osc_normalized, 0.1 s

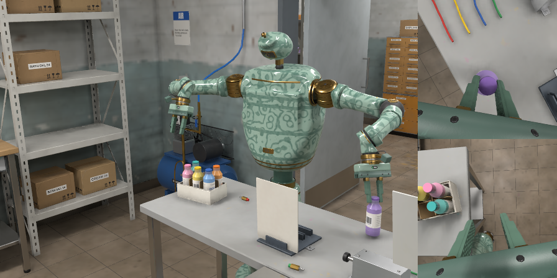R 429 -317 242, 35 0 -94, 1 -100 0, 44. L 476 610 137, 29 24 -92, 64 -77 0, 27. Base. Camera 1972 1072 765, -76 -59 -26, -61 79 -3

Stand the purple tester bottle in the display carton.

[0.000, 0.000, 0.000, 0.000, 0.000, 0.000, 0.20, 0.004, -0.111, 0.054, -0.001, 0.004, -0.044, 0.62, 0.000, 0.000, 0.000]
